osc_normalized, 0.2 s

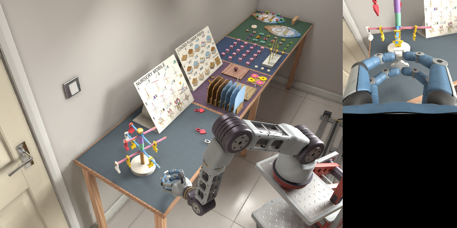R 768 -266 890, 19 -95 -26, -98 -20 0, 15, tips 18 -16 131, 18 15 131, -18 10 129, -18 -8 128. Base. Camera 1164 559 2047, -34 -68 -64, -89 45 0

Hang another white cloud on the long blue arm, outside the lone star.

[0.029, -0.073, 0.014, -0.016, -0.005, -0.006, 1.00, 0.000, 0.000, 0.000, 0.000, 0.000, 0.000, 0.000, 0.000, 0.000, 0.000, -0.008, 0.007, 0.000, 0.000, 0.000]
